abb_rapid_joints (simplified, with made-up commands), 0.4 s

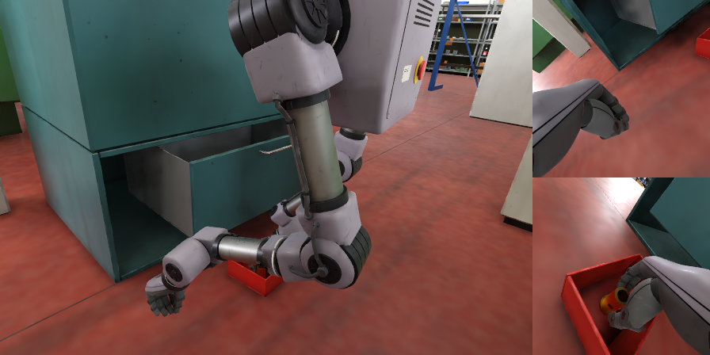R joints 3 1 41 62 -20 -81, 319 -198 50, -1 2 -100, 89 45 0, 44, tips 15 17 124, 23 76 126, 5 76 125, -13 76 122, -34 77 109. L joints -24 -6 97 1 -42 -13, 299 219 218, -8 1 -100, -99 14 8, 0, tips 15 -43 124, 21 -53 125, 5 -50 125, -11 -51 122, -29 -52 109. Torso joints 48. Base. Camera -203 603 858, 50 -76 -41, -82 -56 5
T_ROB_R: MoveAbsJ [2.6,0.9,40.6,61.7,-20.1,-81.2], v10, fine, tool0;
T_ROB_R: g_MoveTo 44.0;
T_ROB_R: Set_thumb [14.8,17.1,124.1];
T_ROB_R: Set_index [23.1,75.8,125.7];
T_ROB_R: Set_middle [5.0,76.3,125.2];
T_ROB_R: Set_ring [-13.4,76.3,122.1];
T_ROB_R: Set_little [-34.3,76.8,109.4];
T_ROB_L: MoveAbsJ [-23.7,-6.5,97.2,1.2,-41.8,-12.9], v10, fine, tool0;
T_ROB_L: g_MoveTo 0.0;
T_ROB_L: Set_thumb [14.7,-42.5,123.9];
T_ROB_L: Set_index [20.9,-53.0,125.1];
T_ROB_L: Set_middle [5.0,-49.9,125.3];
T_ROB_L: Set_ring [-11.1,-50.9,121.9];
T_ROB_L: Set_little [-29.0,-51.7,109.4];
Set_torso [48.2];
Set_base [0.0,0.0,0.0];

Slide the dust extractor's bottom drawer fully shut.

T_ROB_R: MoveAbsJ [-3.1,-0.3,52.1,47.6,-22.8,-66.9], v150, fine, tool0;
T_ROB_R: g_MoveTo 43.8;
T_ROB_R: Set_thumb [15.0,16.4,124.0];
T_ROB_R: Set_index [23.3,75.7,125.7];
T_ROB_R: Set_middle [5.0,76.4,125.2];
T_ROB_R: Set_ring [-13.4,76.0,122.1];
T_ROB_R: Set_little [-34.0,77.0,109.4];
T_ROB_L: MoveAbsJ [-23.9,-6.4,97.3,1.2,-41.8,-12.9], v10, fine, tool0;
T_ROB_L: Set_thumb [14.6,-45.0,123.2];
T_ROB_L: Set_index [20.9,-50.6,124.3];
T_ROB_L: Set_middle [5.0,-48.8,124.8];
T_ROB_L: Set_ring [-10.6,-50.9,121.9];
T_ROB_L: Set_little [-29.1,-51.7,109.4];
